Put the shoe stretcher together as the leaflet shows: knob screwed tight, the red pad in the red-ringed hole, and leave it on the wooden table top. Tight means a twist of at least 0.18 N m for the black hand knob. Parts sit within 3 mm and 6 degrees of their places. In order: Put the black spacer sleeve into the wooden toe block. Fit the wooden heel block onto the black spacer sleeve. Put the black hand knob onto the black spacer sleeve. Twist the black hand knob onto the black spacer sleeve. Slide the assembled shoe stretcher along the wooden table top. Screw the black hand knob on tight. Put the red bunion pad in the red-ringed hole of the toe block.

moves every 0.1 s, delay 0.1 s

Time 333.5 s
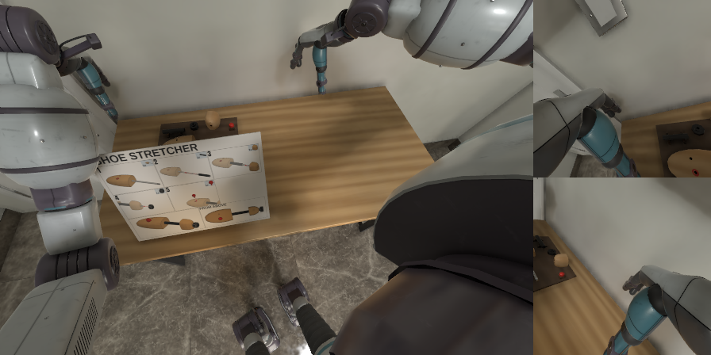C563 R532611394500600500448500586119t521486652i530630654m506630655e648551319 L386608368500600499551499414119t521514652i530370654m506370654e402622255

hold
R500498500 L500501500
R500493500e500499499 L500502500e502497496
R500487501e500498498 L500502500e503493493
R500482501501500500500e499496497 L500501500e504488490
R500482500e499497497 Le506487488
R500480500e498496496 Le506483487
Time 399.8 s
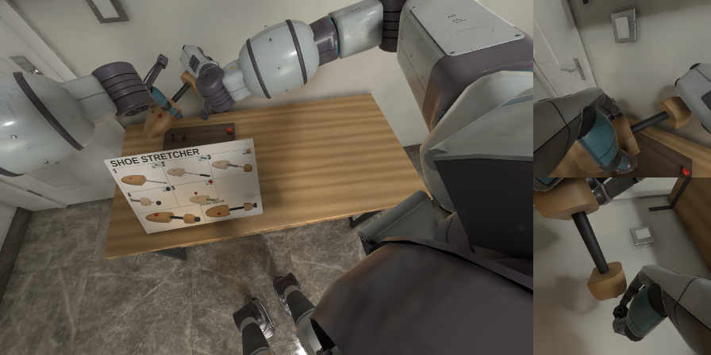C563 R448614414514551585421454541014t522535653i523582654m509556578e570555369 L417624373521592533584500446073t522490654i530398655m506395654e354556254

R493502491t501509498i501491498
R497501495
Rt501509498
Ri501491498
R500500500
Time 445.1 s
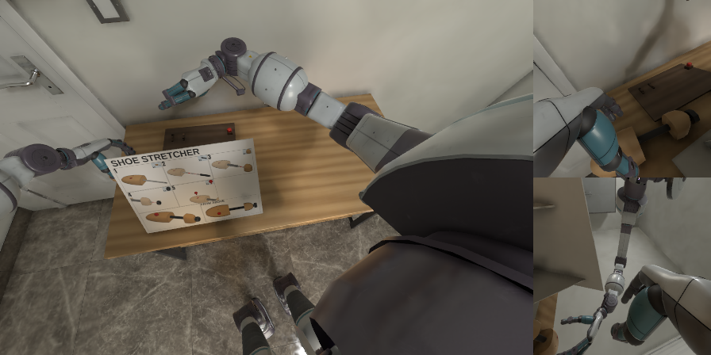C563 R424618371413544478492444418029t521524653i522592655m509555593e562615345 L362672349525597499503499400097t521501654i530383655m506383655e345568222

hold
hold
hold
hold
hold
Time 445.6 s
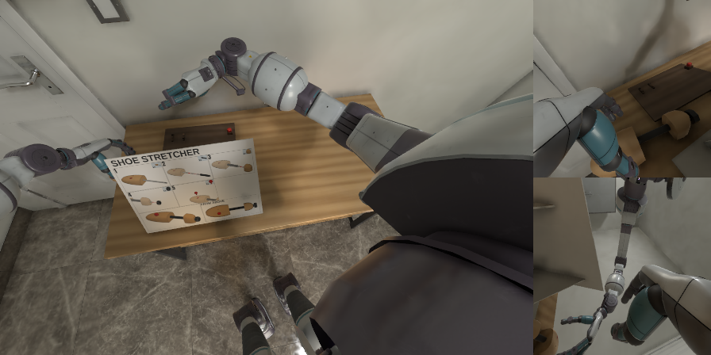C563 R424617371413544478492444418029t521524653i522592655m509555593e562615345 L362672349525597499503499400097t521501654i530383655m506383655e345568222

hold
hold
hold
hold
hold
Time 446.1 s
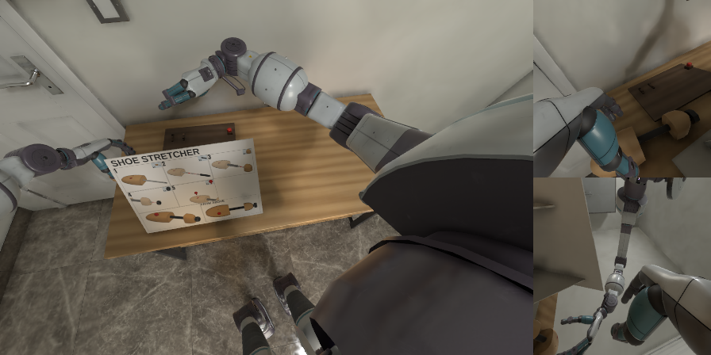C563 R424617371413544478492444418029t521524653i522592655m509555593e562615345 L362672349525597499503499400097t521501654i530383655m506383655e345568222

hold
hold
hold
hold
hold
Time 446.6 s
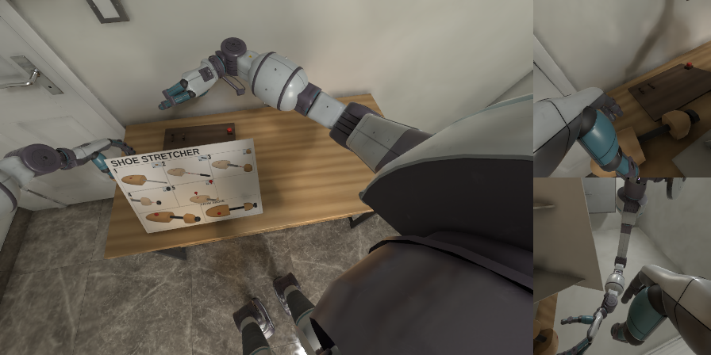C563 R424617371413544478492444418029t521524653i522592655m509555593e562615345 L362672349525597499503499400097t521501654i530383655m506383655e345568222

hold
hold
hold
hold
hold
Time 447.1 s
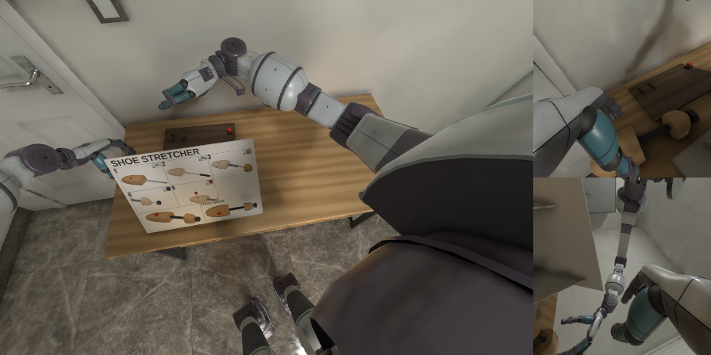C563 R424617371413544478492444418029t521524653i522592655m509555593e562615345 L362672349525597499503499400097t521501654i530383655m506383655e345568222

hold
hold
hold
hold
L500504499
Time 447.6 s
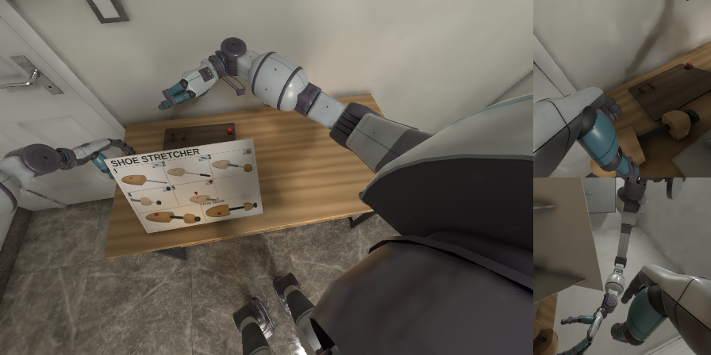C563 R424617371413544478492444418029t521524653i522592655m509555593e562615345 L362672349525597499503499400097t521501654i530383655m506383655e345568222

L499509499
L499515499
L499518499
L500520499499499500500e503507506
L500519499
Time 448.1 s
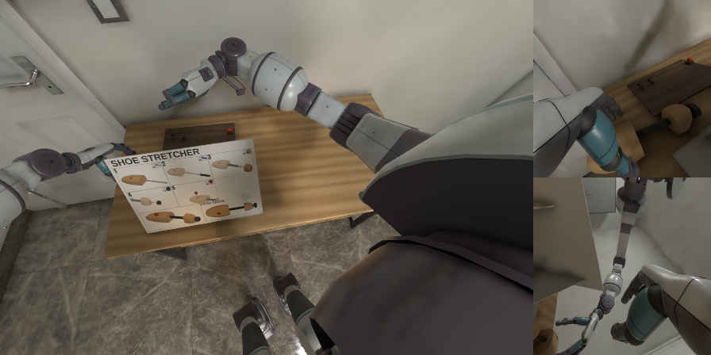C563 R424618371413545478492444418029t521524653i522592655m509555593e562615345 L361678348526597499503498400097t521501654i530383655m506383655e346572223

L500515499
L499512498500500501500m500501500
L500507499t500497500i500504500m500505500
L500505500t500493500i500507500m500508500
L500503500t500490500i500510500m500510500
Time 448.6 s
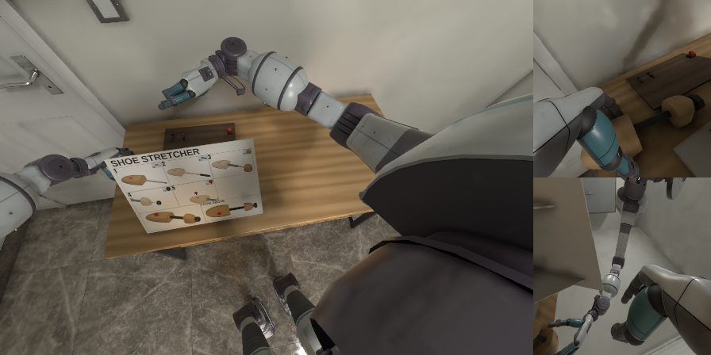C563 R424617371413544478492444418029t521524653i522592655m509555593e562615345 L361685347525597499504498400092t521499654i530386655m506386655e348575224

Lt500490500i500510500m500511500
Lt500491500i500511500m500512500
Lt500503500i500504500m500499500
Lt500488499i500506499m500503499
Lt501472498i499514499m500508499
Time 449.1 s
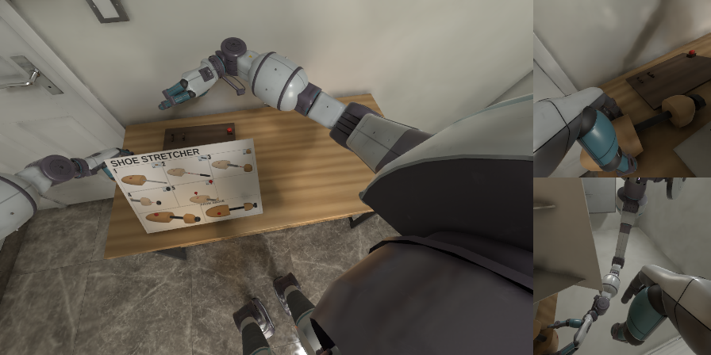C563 R424617371413544478492444418029t521524653i522592655m509555593e562615345 L361685348525597499504498400078t521493654i530396655m506394655e348575224

Lt502459494i499523497m500513498
Lt502461494m500514498
Lt502460493i500526496m501516497
hold
hold
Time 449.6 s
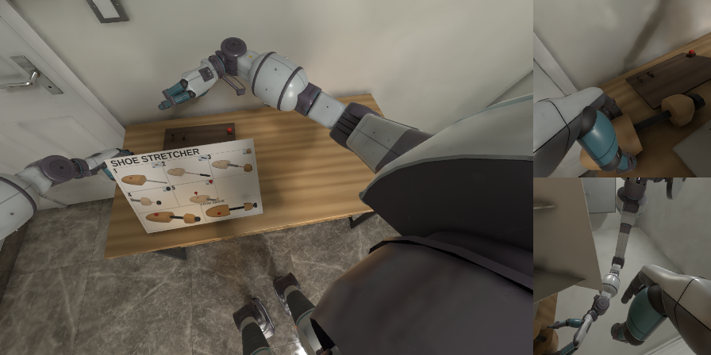C563 R424617371413544478492444418029t521524653i522592655m509555593e562615345 L361685347525597499504498400074t522489653i530397655m506394654e348575224

hold
L500498501
L500493501
L499486502
L499478503
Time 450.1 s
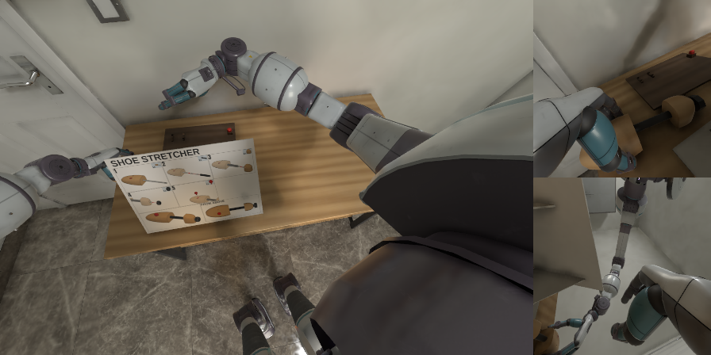C563 R425617371413545478492444418029t521524653i522592655m509555593e562615344 L361684347525597499504498400074t521490653i531397655m506394654e348575224

L500473505e496484500
L500469508e496483502
L501467513500501499500e497485505
L504470516e499489507
L507473518500501498500t504460493i498523497m500517498e501492510
